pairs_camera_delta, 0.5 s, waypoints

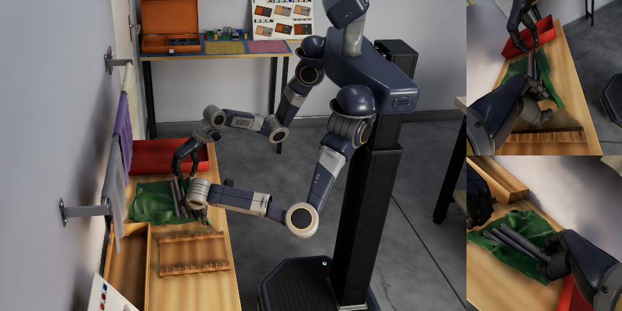R -170 69 1710, -1 92 39, -94 13 -33, 24, tips 15 28 124, 21 67 125, 4 68 125, -12 68 122, -27 70 110. L -106 206 1561, 12 79 60, 43 50 -75, 28, tips 15 -26 125, 21 -68 125, 4 -69 126, -12 -69 122, -28 -70 109. Base. Camera 1057, 1 -84 -54

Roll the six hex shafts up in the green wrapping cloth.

R: position x=+0 y=+0 z=+0 grip=+1 thumb thumb_x=+0 thumb_y=-2 thumb_z=+1 index index_x=+0 index_y=-1 index_z=+0 middle middle_x=+0 middle_y=-2 middle_z=+0 ring ring_x=+0 ring_y=+0 ring_z=+0 little little_x=+0 little_y=+0 little_z=+0 | L: position x=+7 y=-10 z=-4 rotation rx=+1.4 ry=-17.5 rz=-10.3 grip=+1 thumb thumb_x=+0 thumb_y=+0 thumb_z=+0 index index_x=+0 index_y=+0 index_z=+0 middle middle_x=+0 middle_y=+0 middle_z=+0 ring ring_x=+0 ring_y=+1 ring_z=+0 little little_x=+0 little_y=+0 little_z=+0
